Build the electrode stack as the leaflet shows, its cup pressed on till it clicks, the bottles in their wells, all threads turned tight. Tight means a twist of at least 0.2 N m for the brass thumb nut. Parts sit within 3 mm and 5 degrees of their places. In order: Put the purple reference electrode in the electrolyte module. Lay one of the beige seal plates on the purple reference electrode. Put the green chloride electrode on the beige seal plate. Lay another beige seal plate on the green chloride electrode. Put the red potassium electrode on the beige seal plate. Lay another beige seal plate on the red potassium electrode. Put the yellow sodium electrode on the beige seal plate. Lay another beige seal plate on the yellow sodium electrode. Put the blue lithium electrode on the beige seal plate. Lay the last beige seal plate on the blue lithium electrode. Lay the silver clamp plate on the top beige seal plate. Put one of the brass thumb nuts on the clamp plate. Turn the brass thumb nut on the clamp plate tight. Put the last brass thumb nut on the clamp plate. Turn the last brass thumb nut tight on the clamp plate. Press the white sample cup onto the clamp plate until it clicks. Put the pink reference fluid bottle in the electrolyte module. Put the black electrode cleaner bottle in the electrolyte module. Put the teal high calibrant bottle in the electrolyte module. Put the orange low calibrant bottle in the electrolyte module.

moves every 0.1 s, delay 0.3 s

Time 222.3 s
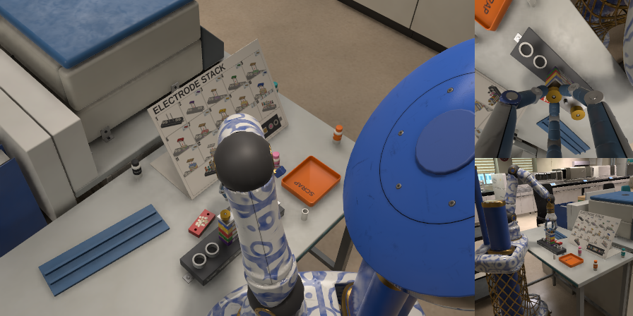C550 R504774448500600500440500420021t500481646i517508647m485510646e504661384

R501500500500556499500e475507498
R501499500500556500500
R500499500500557500500t500508497e469511498
R501499500500557500500
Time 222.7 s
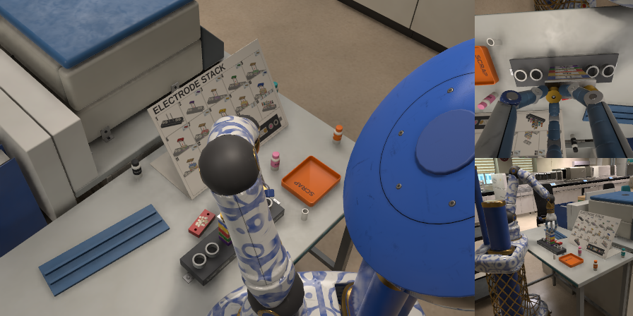C550 R504774448500600500401500489021t500481646i516508647m485509646e498662383

R500500500500556500500e465517499
R501500500500556500500
R501499500500557500500
R501499500500557500500e467523502
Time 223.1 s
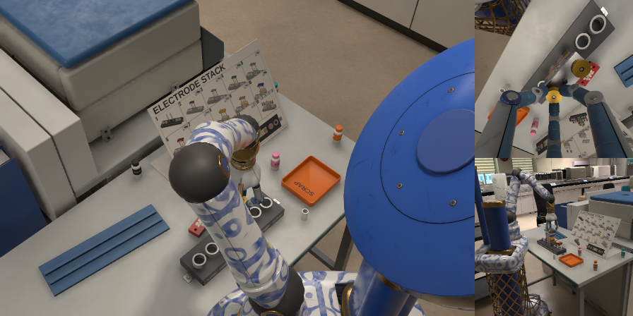C550 R504774448500600500424500565021t500481646i516509647m485509646e485667382

R501499500500556500500
R500499500500556499500
R501499499500556500500e472527505
R501499499500557500500t500509496i487496494m509492494
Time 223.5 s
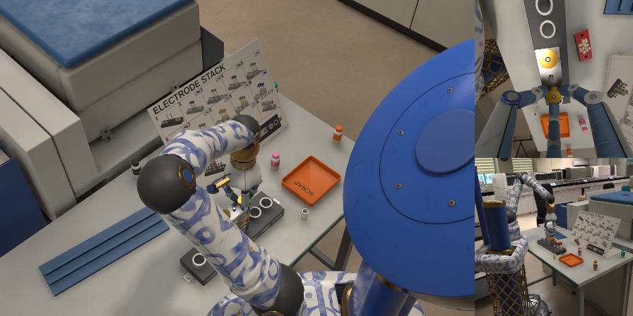C550 R505774448500600500496500600021t500481646i516509647m485509646e471675383

R500499500500557500500
R500499500500557500500e479528506
R500499500500556500500i486498494m508490495
R500499500500557500500t500508497i487500495m506489496
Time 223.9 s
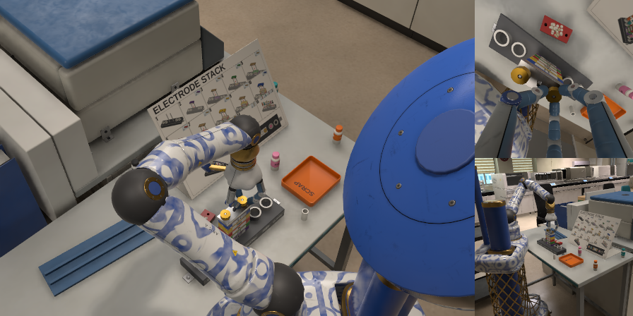C550 R505774447500600500570500571020t500481647i517508647m485510646e459687385

R501499500500554500500t500508496i485500494m506487495e485526507
R500500499500481500500m506485494
Ri488499495
R500500499t500509496i490497496
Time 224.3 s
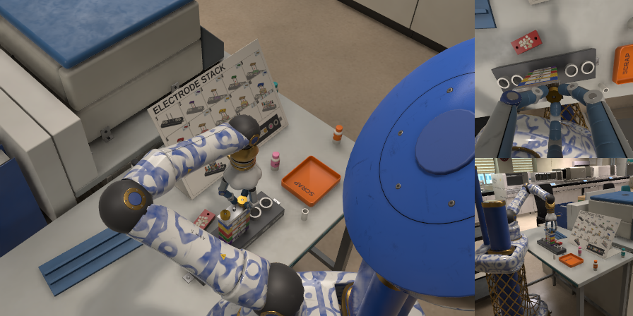C550 R504774448500600500600500497020t500482646i517506646m486512646e452698387

Ri494494497m509489494
hold
R500500499500500500500
hold
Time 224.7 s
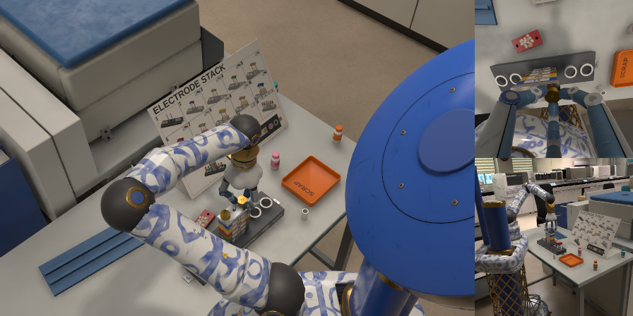C550 R505774448500600500599500514020t500480646i512511645m483509646e453696387

Ri495494497
hold
R500500500500500500500
Ri496493497
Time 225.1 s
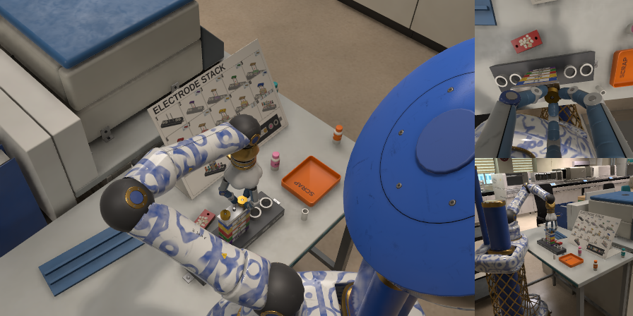C550 R505774448500600501599500513020t500480646i512510646m483509646e453696387

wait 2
R499500498500498500500t500508497i498495498m508492495
R499500497499496500500t500503499i499498499m503497498
R499500496499491500500t500499500i501500500m499500500
R498500496500487500500t500504498i497496498m505498498
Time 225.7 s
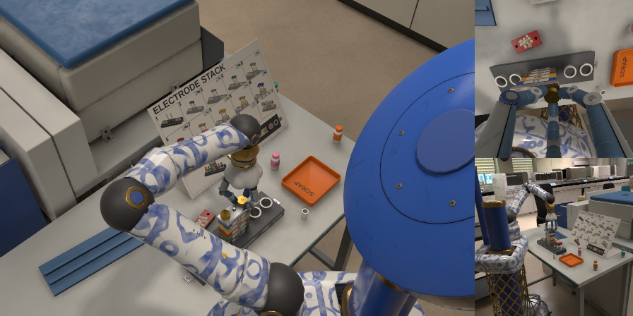C550 R505774448500600501599500513020t500480646i512509646m483509646e453696387

R499500497500489500500t500514494i485488491m516491492
R499500499t500521489i474480481m526486483
Rt500522488i470477477m527485481
Rt500522488
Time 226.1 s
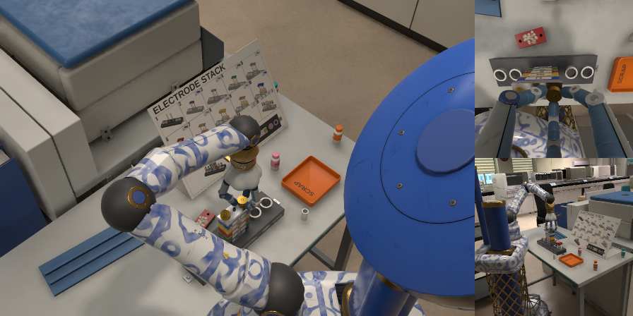C550 R505774447500600501597500526021t500481646i515513646m485509646e454694386

Ri472477477
Ri474477478
Rm526486482
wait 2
R499500499500509500500
R499500499500518500500
R499499500500522500500e492513504
R499499500500521500500
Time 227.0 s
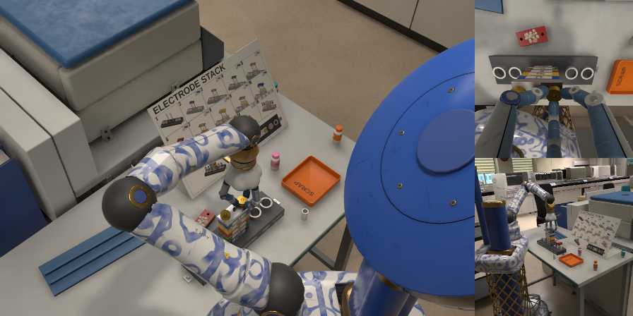C550 R505774447500600500596500528018t500482646i513513646m487508645e455693386

R499500500500514500500m523485483
R499500501m521483483
hold
Rt501522488i468481477m519482484
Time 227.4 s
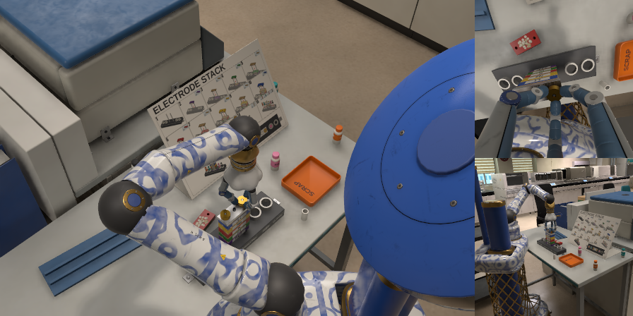C550 R505774447500600500600500501018t500482646i516510646m490510645e452697387

R499499501500501500500
R499499501500508500500
R499500501500515500500
R499500501500518500500t501522488i468482476m518481484
R500499501500517500500t501522488i467483476
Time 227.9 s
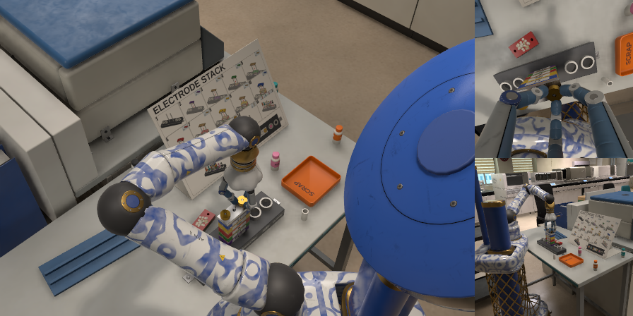C550 R505774447500600500600500496018t500482646i517509646m490510645e451698387

R500499501500511500500t502522488
R500500501500505500500t502522488m517481485
Rt502522488m517480485
Rt502522488
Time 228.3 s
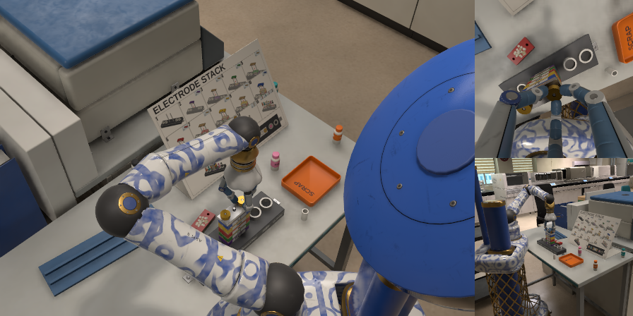C550 R505774446500600500597500475019t500482646i517509646m490510645e450700387

Rt502517491i473487483m514485489
R500499501500495500500t500506498i490495496m505495497e500501501
R500499501500490500500t500499500i500500501m500501500
Rt500499500i501500500m499501500
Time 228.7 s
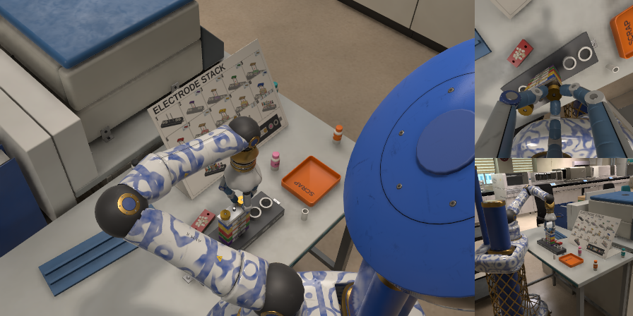C550 R505774446500600500596500471019t500481646i517509646m489509645e450701387

Rt500499499i501500499
Rt500498499i502501499m499501499
R500500501500499500500m499501499
Rt500499500
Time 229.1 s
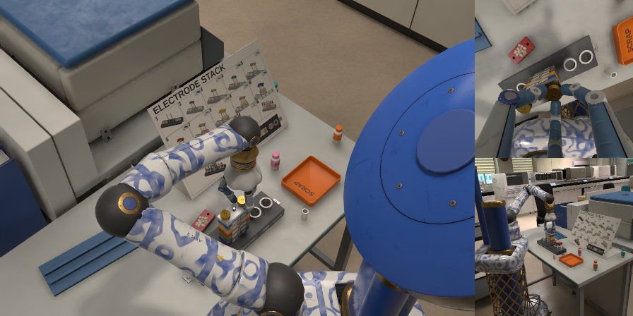C550 R505774447500600500598500480023t500479646i519510647m488511646e450700387

R500500500t500501500
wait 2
Rt500500501m496500501
R500501500
hold
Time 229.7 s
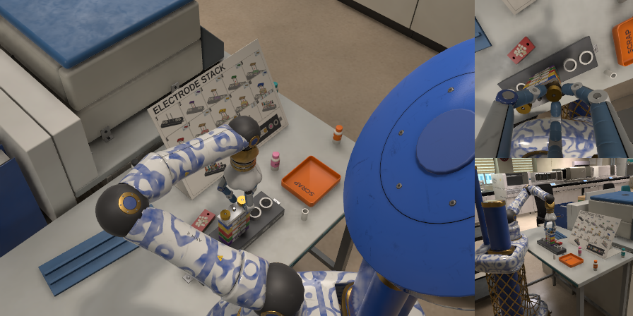C550 R505774447500600500598500481026t500478645i521511646m487512645e450700387

Rt500499500m498500501
Rm497500501
Rt500499500i500501500
R501493500i499500500
R503481500
R513475503500493500500
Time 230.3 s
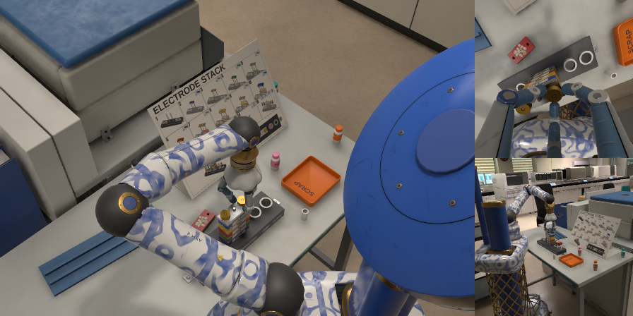C550 R505774447500600500598500481029t500477646i521511646m482512646e450700387

R530478508499479500500
R542488511499468500500e532471527
R547502512500464500500e535473530
R546514511500463500500e538477531
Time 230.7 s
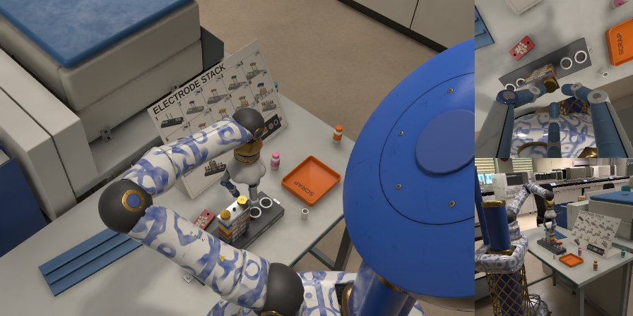C550 R508767447500600500599500488029t500477646i520511646m481512646e452697387

R544522511500463500500e539482532
R541527511500463499500e538487532
R539531510501463499500e538492532
R535535509501463500500e537497532
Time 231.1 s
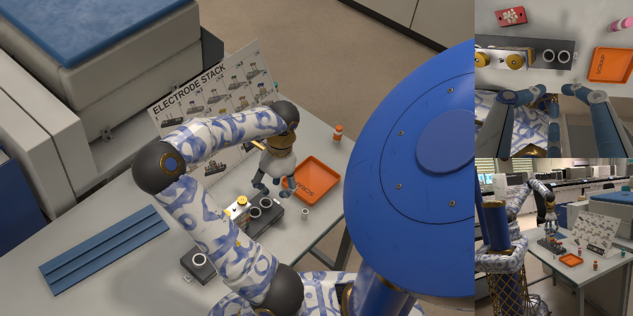C550 R527769453499600499592501539029t500477646i520511646m481512646e467685400

R531538507501463500500e535503531
R522537505501470499500
R512531502500483499500
R504520501500493499500
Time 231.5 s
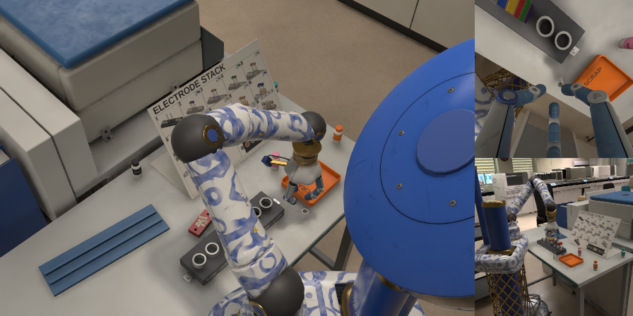C550 R543783457499600499559501581029t500477646i520511646m481512646e484681414

R501509500
R500503499501500500500
hold
hold
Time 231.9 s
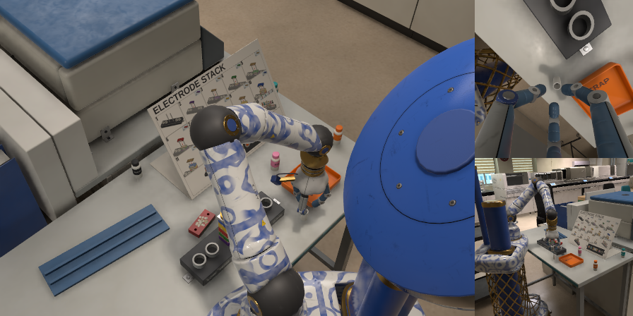C550 R548794458500600499539501592029t500477646i520511646m481512646e492684423

R500500502500504500500
R500501503500507500500
R501506504500511500500
R501512504500512500500
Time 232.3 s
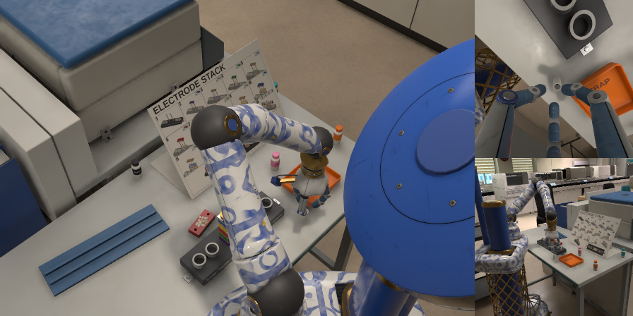C550 R548794458500600500540500592029t500477646i520511646m481512646e492684423

R501519503500509500500
R500522501
R500519499
R500513499
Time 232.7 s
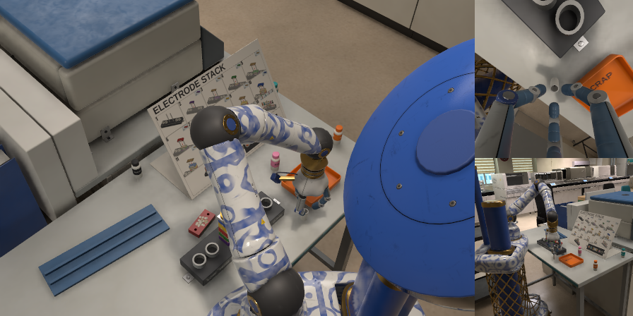C550 R548798460500600499553501585029t500477646i520511646m481512646e491687425

R500507500
hold
hold
Rt500502500i498499500m502498500
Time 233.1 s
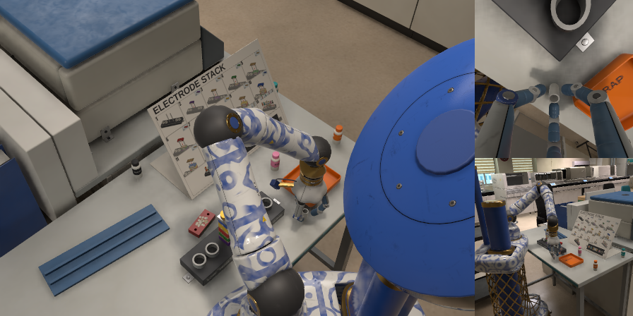C550 R548805460500600499555501584029t500477646i520511646m481512646e493691430

Rt500504500i496498500m504497500
Rt500504500i496498500
Rt500504500i496498500m504498500
Rt500504500i496498500m504498500
Rt500504500i496498500m504498500
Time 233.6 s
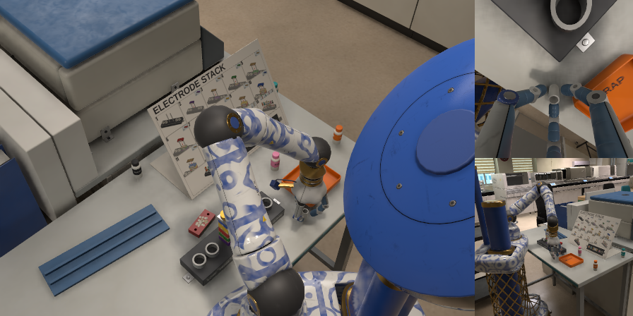C550 R548805460500600500554500584025t500479646i518510646m482510647e493692430

Rt500504500i496498500m504497500
Rt500501500i498499499m502499499
Rt500504498i494497497m506497497
Rt500507496i490494494m510494494
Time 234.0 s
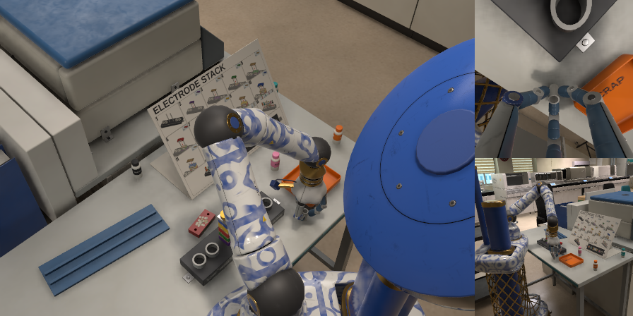C550 R548805460500600500554500584016t500484647i514508647m486508647e493692430

Rt500508496i489494494m511494494
hold
hold
R499488499
